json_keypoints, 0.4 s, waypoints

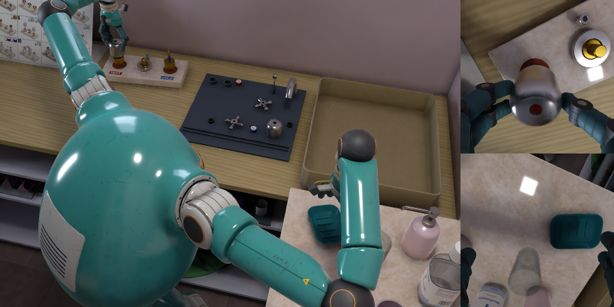R 303 -382 254, 0 1 -100, 50 87 0, 126, tips 0 -75 146, 12 74 147, -12 74 147. L 372 702 127, 0 -1 -100, 21 -98 1, 46, tips 0 31 145, 12 -32 147, -12 -32 147. Base. Camera -335 -725 1187, 46 51 -73, 75 -66 1
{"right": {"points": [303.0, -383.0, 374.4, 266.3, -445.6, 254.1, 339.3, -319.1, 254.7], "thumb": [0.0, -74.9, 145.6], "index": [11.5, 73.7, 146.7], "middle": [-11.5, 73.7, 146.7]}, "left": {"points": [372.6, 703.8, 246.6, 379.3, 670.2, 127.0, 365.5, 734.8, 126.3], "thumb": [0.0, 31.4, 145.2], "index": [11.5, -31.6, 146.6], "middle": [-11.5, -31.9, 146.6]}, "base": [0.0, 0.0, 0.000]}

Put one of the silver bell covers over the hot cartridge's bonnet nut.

{"right": {"points": [303.0, -383.1, 374.3, 266.3, -445.7, 254.0, 339.2, -319.1, 254.6], "index": [11.5, 73.6, 146.8], "middle": [-11.5, 73.6, 146.8]}, "left": {"points": [372.5, 704.0, 226.5, 377.8, 677.7, 106.8, 367.1, 727.8, 106.2], "thumb": [0.0, 14.9, 141.2], "index": [11.5, -17.7, 143.6], "middle": [-11.5, -18.0, 143.6]}, "base": [0.0, -0.1, 0.000]}
